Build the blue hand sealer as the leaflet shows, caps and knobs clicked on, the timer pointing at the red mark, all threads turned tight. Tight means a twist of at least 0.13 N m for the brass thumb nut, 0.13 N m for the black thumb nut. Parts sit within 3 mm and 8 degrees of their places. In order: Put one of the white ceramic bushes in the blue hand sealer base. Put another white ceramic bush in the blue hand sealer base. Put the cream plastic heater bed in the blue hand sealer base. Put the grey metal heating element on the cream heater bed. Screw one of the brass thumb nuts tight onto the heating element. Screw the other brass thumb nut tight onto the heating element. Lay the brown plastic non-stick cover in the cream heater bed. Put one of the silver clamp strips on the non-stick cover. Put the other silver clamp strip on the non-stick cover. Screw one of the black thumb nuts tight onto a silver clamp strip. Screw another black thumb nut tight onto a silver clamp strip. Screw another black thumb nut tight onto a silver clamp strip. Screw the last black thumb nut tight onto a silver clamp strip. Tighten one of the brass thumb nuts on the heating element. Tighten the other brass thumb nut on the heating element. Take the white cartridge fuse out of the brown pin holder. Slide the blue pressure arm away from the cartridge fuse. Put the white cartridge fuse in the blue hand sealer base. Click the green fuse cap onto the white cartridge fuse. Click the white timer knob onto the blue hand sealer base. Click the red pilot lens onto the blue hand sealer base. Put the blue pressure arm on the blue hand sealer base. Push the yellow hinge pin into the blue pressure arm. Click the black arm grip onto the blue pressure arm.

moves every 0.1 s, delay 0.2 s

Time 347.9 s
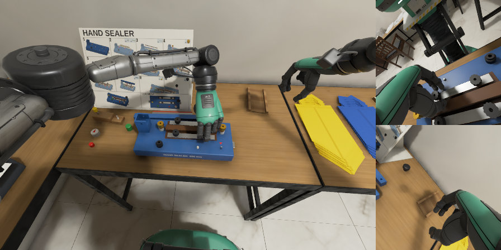C552 R580583346500600500474501597031t515524624i523569625m506570625r490540566l479539560e626527248 L510607327500600502489498599019t515470624i524438625m507434625r490460566l479461559e445541305 E504543

R501500499 L526499499
L525499508
L518500514t490494499
L506500516t494493498
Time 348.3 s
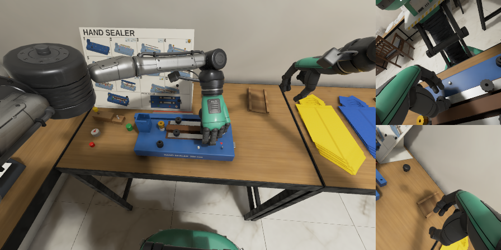C552 R580583346501600500474500597031t515524624i523569625m506570625r490540566l479539560e626527248 L517607325500600502489498599026t522477626i524436625m507436625r490459566l479461559e453542305 E504543

L490499515t499498499
L478499510t501500500e486495503
L471500502
L473501496i499511498
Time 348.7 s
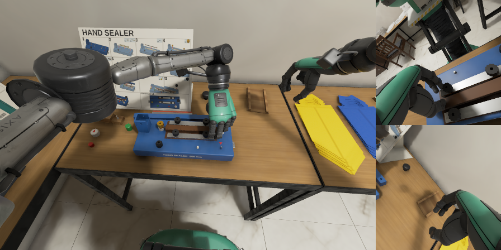C552 R580583346500600500474500597031t515524624i523569625m506570625r490540566l479539560e625527248 L518607330501600501489499599022t514469624i524429626m507436625r490459566l479461559e455542305 E504543

L488502494i498512498
L508502494i499504499m500508497
L513501495i500499500m500508497
L508500498m499507498
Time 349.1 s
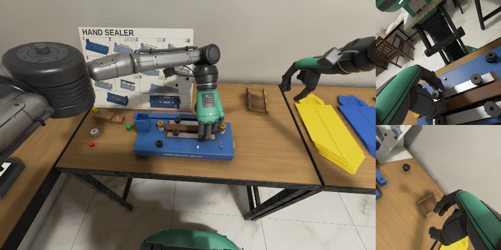C552 R580583346500600500474500597031t515524624i523569625m506570625r490540566l479539560e626527248 L512607328500600502489498599021t515470624i523438625m507431627r490459566l479461559e450542305 E504543

Li501498501m500505499
hold
L499499499
L501499491m500502500
